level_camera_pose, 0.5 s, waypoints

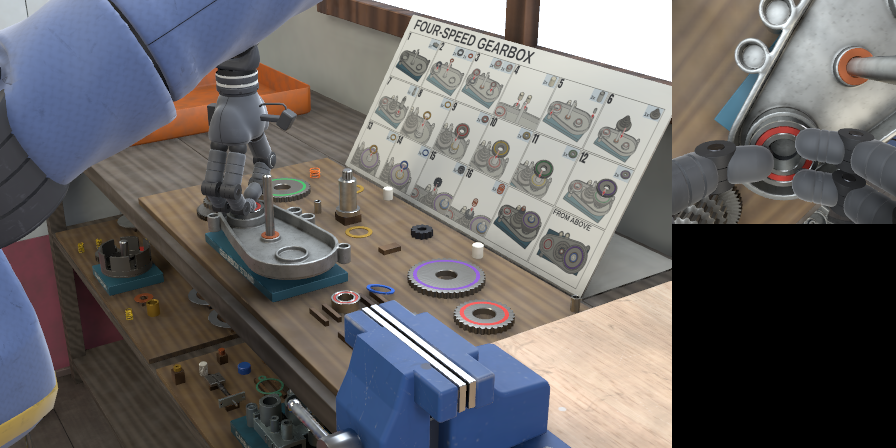R -148 528 1282, 0 100 0, -40 0 -91, 13, tips 0 -19 157, 15 17 158, -15 17 158. Base. Camera 597, -1 40 92, 100 2 0
R463632570500600500460500409013t500500500i500500500m500500500 B500500500

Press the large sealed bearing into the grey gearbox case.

R463633571500600500460500409006t500506498i500497500m500497500
